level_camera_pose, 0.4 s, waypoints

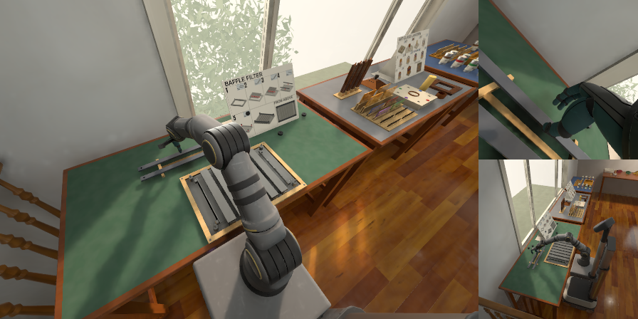R -282 594 581, 0 100 0, -51 0 86, 36, tips 13 15 104, 20 63 106, 5 64 105. Base. Camera 652, 0 76 65, 100 0 0
R430648395500600500449500586036t500500500i500500500m500500500 B500500500

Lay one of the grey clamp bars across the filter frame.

R430656395500600500449501586036t500499500
